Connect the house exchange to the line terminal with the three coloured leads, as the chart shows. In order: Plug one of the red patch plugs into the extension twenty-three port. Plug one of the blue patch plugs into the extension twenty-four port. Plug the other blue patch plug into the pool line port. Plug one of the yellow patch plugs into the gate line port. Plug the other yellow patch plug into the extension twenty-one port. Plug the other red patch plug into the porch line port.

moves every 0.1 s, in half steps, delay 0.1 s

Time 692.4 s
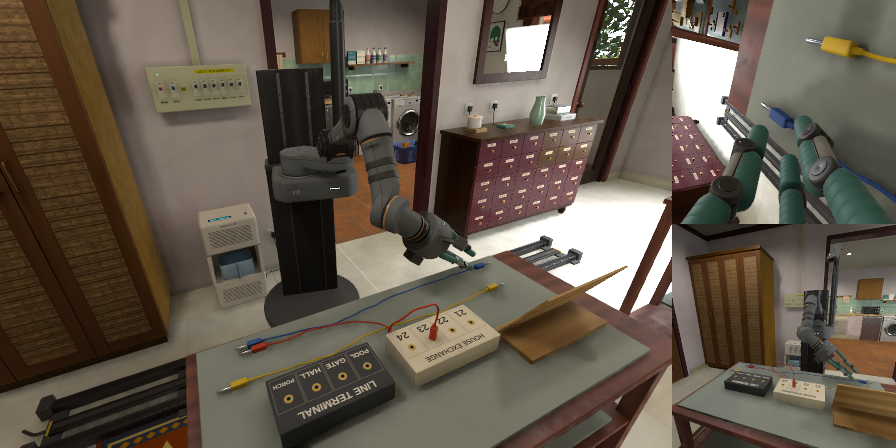C526 R581617431573561530505540408027e516526444

hold
R507502503
R517504507
R528508511
R532512513
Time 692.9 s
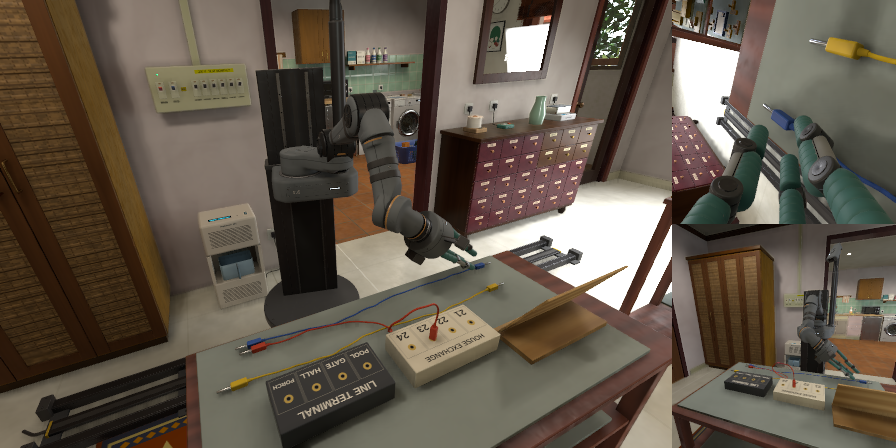C526 R584618432573561531505540408027e518527445

R529516514
R525516512
R519514507
R509512504500500500473
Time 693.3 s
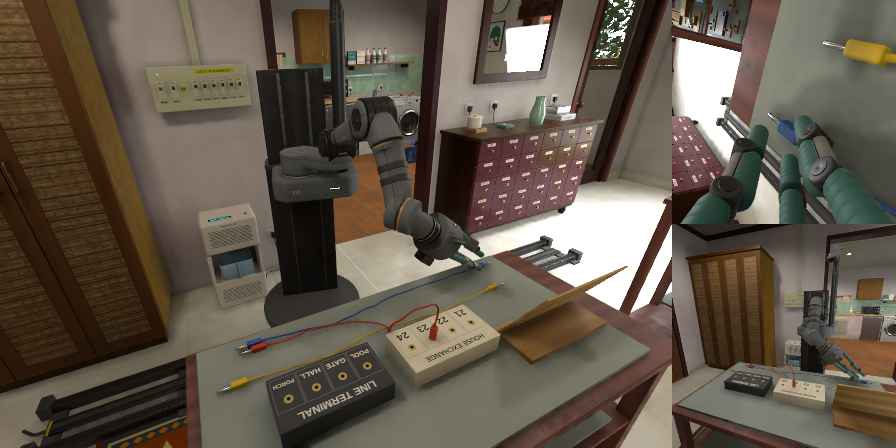C526 R589621435573561531505540408027e522529446

hold
R500502500
hold
R500502500
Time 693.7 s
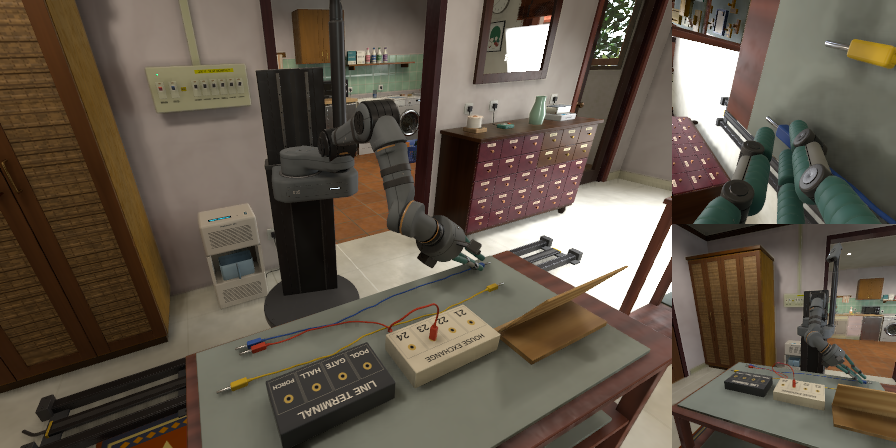C526 R590622435573561531505540408016e522530446

hold
hold
R500492500
R498478499
